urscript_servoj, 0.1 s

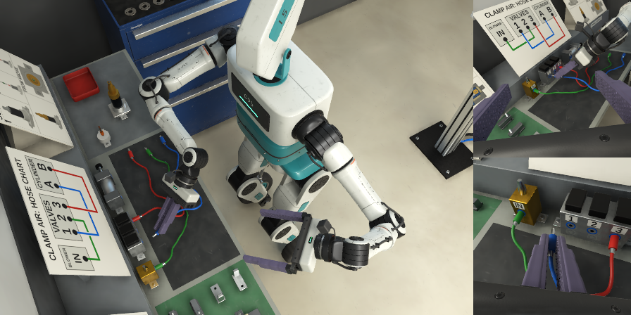R joints 78 7 -88 97 -150 77 90, 560 106 80, 72 25 -64, 17 -97 -18, 12. L joints -18 60 62 113 126 -83 140, 374 365 294, 58 -75 -32, -80 -60 -5, 128. Torso joints 360. Base. Camera 651 733 1463, -27 -44 -86, -83 56 -2
servoj([1.3609, 0.1187, -1.5362, 1.6951, -2.6145, 1.3407, 1.5647]) # right
rq_move(232) # right
servoj([-0.3213, 1.0437, 1.0822, 1.9725, 2.2021, -1.4561, 2.4482]) # left
rq_move(0) # left
set_torso([0.360])
set_base([0.000, 0.000, 0.0000])

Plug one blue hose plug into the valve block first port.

servoj([1.3497, 0.0635, -1.5548, 1.6102, -2.6401, 1.4092, 1.6752]) # right
rq_move(255) # right
servoj([-0.3208, 1.0447, 1.0825, 1.9712, 2.2030, -1.4565, 2.4482]) # left
set_base([0.000, 0.000, -0.0001])
